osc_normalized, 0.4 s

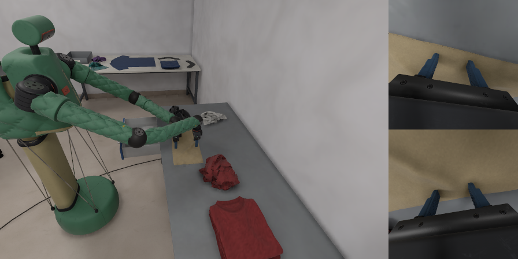R 984 -111 814, 0 0 -100, 7 100 0, 65. L 822 -109 814, 0 0 -100, 7 100 0, 63. Base. Camera 655 -1284 1814, 21 78 -58, 97 -22 5

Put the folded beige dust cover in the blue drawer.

[0.002, -0.004, -0.003, 0.000, 0.000, 0.000, -0.12, 0.000, 0.000, 0.000, 0.000, 0.000, 0.000, -0.14, 0.000, 0.000, 0.000]
